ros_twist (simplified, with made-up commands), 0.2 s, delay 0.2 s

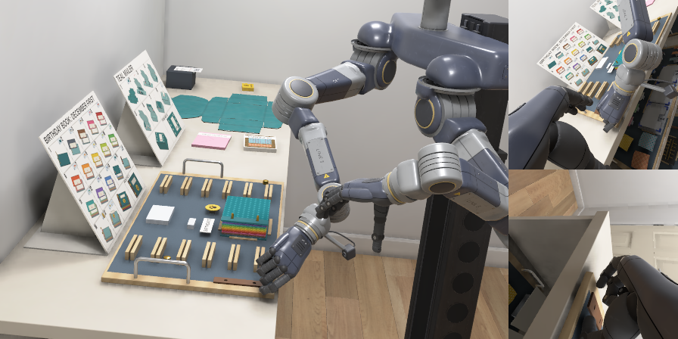R 468 267 15, 67 -24 -71, 33 94 0, 26, tips 16 19 106, 16 76 107, 6 43 74, -10 40 65, -21 39 59. L 337 409 206, 14 -22 -97, -54 80 -26, 96, tips 15 12 123, 21 -106 124, 4 -106 125, -13 -107 122, -28 -104 102. Base. Camera 835 1600 763, -23 -91 -34, -97 22 7

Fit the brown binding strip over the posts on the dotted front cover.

right_twist: {linear: {x: 0.018, y: 0.003, z: 0.040}, angular: {x: 0.08, y: 0.48, z: 0.01}}
right_gripper: {position: 0.015}
right_thumb: {thumb_x: -0.003, thumb_y: -0.068, thumb_z: 0.020}
right_index: {index_x: -0.007, index_y: 0.058, index_z: 0.026}
right_middle: {middle_x: 0.000, middle_y: 0.000, middle_z: 0.017}
right_ring: {ring_x: 0.000, ring_y: -0.001, ring_z: 0.014}
right_little: {little_x: -0.002, little_y: 0.000, little_z: 0.012}
left_twist: {linear: {x: 0.000, y: 0.000, z: 0.000}, angular: {x: 0.00, y: 0.00, z: 0.00}}
left_gripper: {position: 0.096}
left_thumb: {thumb_x: 0.000, thumb_y: 0.000, thumb_z: 0.000}
left_index: {index_x: 0.000, index_y: 0.000, index_z: 0.000}
left_middle: {middle_x: 0.000, middle_y: 0.000, middle_z: 0.000}
left_ring: {ring_x: 0.000, ring_y: 0.000, ring_z: 0.000}
left_little: {little_x: 0.000, little_y: 0.000, little_z: 0.000}
cmd_vel: {linear: {x: 0.000, y: 0.000}, angular: {z: 0.00}}
